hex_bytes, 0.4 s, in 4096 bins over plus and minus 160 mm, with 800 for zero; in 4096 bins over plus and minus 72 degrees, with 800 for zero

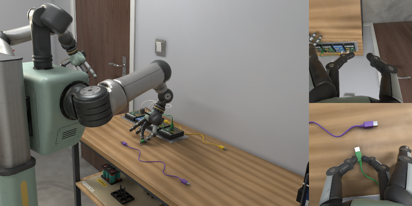R -27 625 1380, -42 86 -30, -60 -1 80, 8, tips 0 -16 144, 23 94 137, 0 9 145, -23 95 135. L -359 387 1640, 37 90 23, -52 0 85, 29, tips 0 24 145, 23 -103 129, 0 -23 147, -23 -103 129. Base. Camera 1427, 1 30 95, 100 -4 0

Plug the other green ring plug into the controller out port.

8F88A957C7F172A7FBFFC80072C8C180078B8418008FE93F80079883B8027FD7FC800800800C3C800800800800800800800800800800800800800800800
